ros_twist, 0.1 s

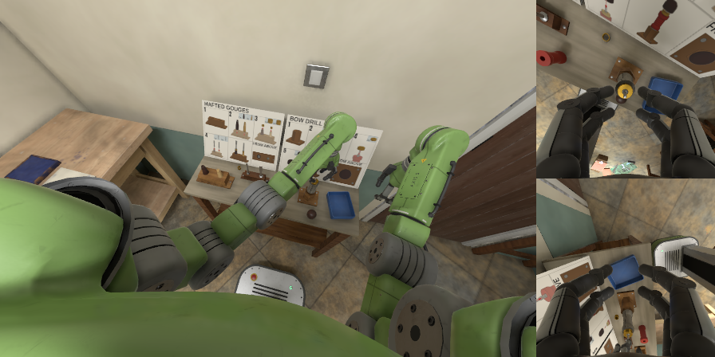R 494 -320 233, -1 1 -100, -99 15 1, 36, tips 19 -25 147, 18 26 147, -18 26 147, -18 -26 147. L 529 -85 205, 0 1 -100, 43 -90 -1, 32, tips 18 24 147, 18 -24 147, -18 -24 147, -18 24 147. Base. Camera 101 15 813, 51 13 -85, 24 -97 0

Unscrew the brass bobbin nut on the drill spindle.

right_twist: {linear: {x: 0.000, y: 0.000, z: 0.000}, angular: {x: 0.00, y: 0.00, z: 0.00}}
right_gripper: {position: 0.035}
right_thumb: {thumb_x: 0.000, thumb_y: 0.000, thumb_z: 0.000}
right_index: {index_x: 0.000, index_y: 0.000, index_z: 0.000}
right_middle: {middle_x: 0.000, middle_y: 0.000, middle_z: 0.000}
right_ring: {ring_x: 0.000, ring_y: 0.000, ring_z: 0.000}
left_twist: {linear: {x: -0.009, y: 0.005, z: -0.079}, angular: {x: 0.00, y: 0.00, z: 0.00}}
left_gripper: {position: 0.028}
left_thumb: {thumb_x: 0.000, thumb_y: -0.042, thumb_z: 0.000}
left_index: {index_x: 0.000, index_y: 0.033, index_z: -0.001}
left_middle: {middle_x: 0.000, middle_y: 0.033, middle_z: -0.001}
left_ring: {ring_x: 0.000, ring_y: -0.033, ring_z: -0.001}
cmd_vel: {linear: {x: 0.000, y: 0.000}, angular: {z: 0.00}}
